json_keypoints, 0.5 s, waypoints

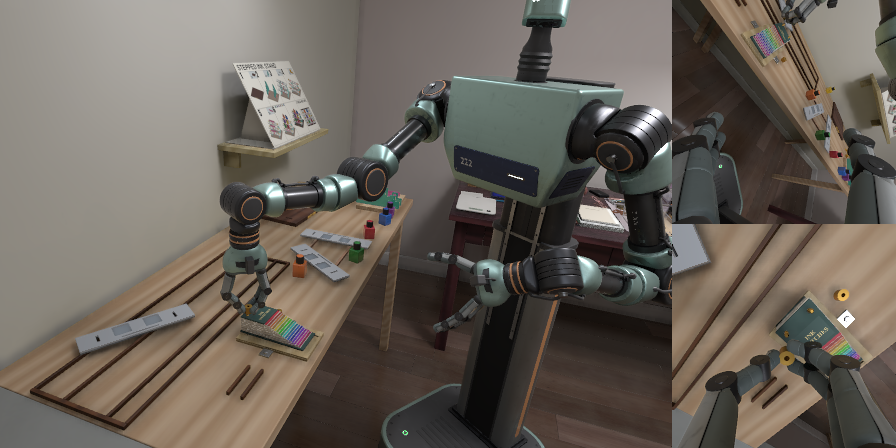R 663 -152 88, 0 0 -100, -99 14 0, 5, tips 0 -11 145, 12 11 147, -12 10 146. L 330 75 149, 35 -79 -50, -27 -60 75, 126, tips 0 75 145, 12 -74 147, -12 -74 147. Base. Camera 957 594 615, -52 -76 -39, -83 55 5
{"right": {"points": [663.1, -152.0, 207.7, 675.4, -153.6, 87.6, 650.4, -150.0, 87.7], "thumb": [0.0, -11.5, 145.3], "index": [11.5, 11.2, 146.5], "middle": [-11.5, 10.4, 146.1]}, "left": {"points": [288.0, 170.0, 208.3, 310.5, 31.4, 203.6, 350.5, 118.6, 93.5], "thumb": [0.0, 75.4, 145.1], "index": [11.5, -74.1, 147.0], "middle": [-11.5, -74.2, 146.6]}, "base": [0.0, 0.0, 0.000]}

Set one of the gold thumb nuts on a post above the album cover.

{"right": {"points": [659.5, -168.5, 201.3, 669.0, -169.3, 81.2, 649.0, -167.7, 81.3], "thumb": [0.0, -2.8, 141.5], "index": [11.5, 2.4, 143.2], "middle": [-11.5, 3.6, 143.2]}, "left": {"points": [288.1, 169.8, 208.4, 310.6, 31.3, 203.6, 350.4, 118.6, 93.4], "thumb": [0.0, 75.4, 145.5], "index": [11.5, -73.4, 147.2], "middle": [-11.5, -73.7, 146.7]}, "base": [-0.1, -0.1, 0.001]}
